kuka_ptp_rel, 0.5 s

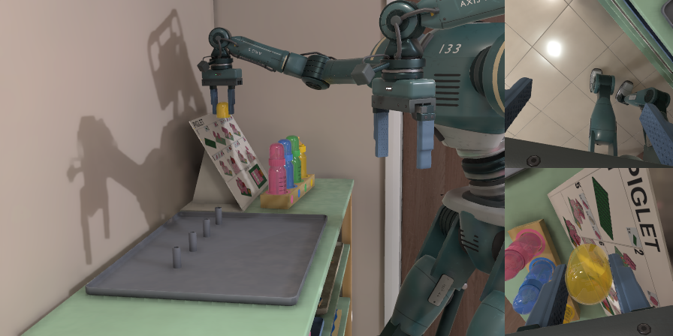R joints 69 78 -40 58 -110 112 106, 373 -669 287, 0 0 -100, 75 -67 0, 40. L joints -30 124 37 121 117 -78 48, 368 274 291, 0 0 -100, 0 -100 0, 110. Torso joints 389. Base. Camera 930 1146 468, -33 -93 -19, -94 34 -3

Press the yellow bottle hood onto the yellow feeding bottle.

R: PTP_REL {A1 0.25, A2 -0.36, A3 -0.05, A4 -0.08, A5 -0.38, A6 0.18, A7 0.13}
R: GRIP(36.5)
L: PTP_REL {A1 -0.34, A2 0.03, A3 -0.08, A4 -0.41, A5 -0.04, A6 0.09, A7 -0.37}
SET_base({forward -47.0, left -2.0, turn_left -13.74})
